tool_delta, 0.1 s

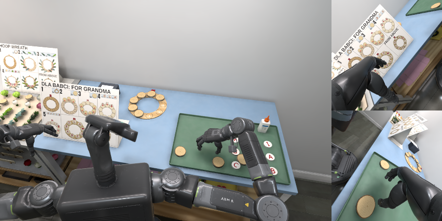R 195 820 553, 0 100 1, -94 0 35, 65, tips 15 7 124, 23 87 126, 7 87 125, -10 40 66, -21 39 60. L -537 734 530, 3 100 3, -52 4 -86, 96, tips 15 12 123, 21 -106 124, 4 -106 125, -13 -107 122, -28 -104 102. Base. Camera 880, -1 71 70, 100 1 0

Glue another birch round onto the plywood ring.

R514457507501500500501t500499500i500500500m500500500r500500500l500500500 L500500500500500500500
